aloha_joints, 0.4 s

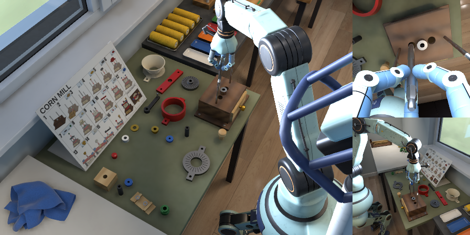R joints 64 17 91 10 68 91, 218 -440 253, 0 0 -100, -93 -36 0, 5, tips 0 -10 146, 9 5 146, -10 6 146. Torso joints 188. Base. Camera 277 570 1190, 7 -62 -78, -99 -11 0
[1.125, 0.301, 1.587, 0.179, 1.180, 1.586, 0.04, 0.000, -0.010, 0.146, 0.009, 0.005, 0.146, -0.010, 0.006, 0.146, 0.188, 0.000, 0.000, 0.000]

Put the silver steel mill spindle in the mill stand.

[1.180, 0.332, 1.584, 0.176, 1.157, 1.529, 0.05, 0.000, 0.007, 0.136, -0.011, -0.007, 0.131, 0.012, -0.007, 0.130, 0.188, 0.000, 0.000, 0.000]
